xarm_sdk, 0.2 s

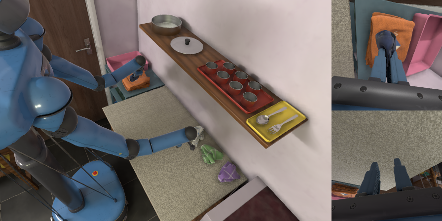R 573 -232 136, -13 45 -88, -82 -54 -16, 29. L 628 390 201, 2 50 -87, 4 87 50, 10. Base. Camera 140 -718 1147, 40 53 -75, 85 -53 7
right.set_servo_cartesian([572.8, -232.4, 135.9, -169.7, 26.2, -52.1])
right.set_gripper_position(266)
left.set_servo_cartesian([628.3, 389.6, 200.8, 150.2, -0.2, 177.5])
left.set_gripper_position(94)
base.move(0.0, 0.0, 0.0)

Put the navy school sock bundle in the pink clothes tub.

right.set_servo_cartesian([572.9, -232.5, 135.8, -169.7, 26.2, -52.1])
left.set_servo_cartesian([628.3, 389.4, 200.7, 150.1, -0.2, 177.5])
left.set_gripper_position(50)
base.move(-1.2, 58.1, 0.0)
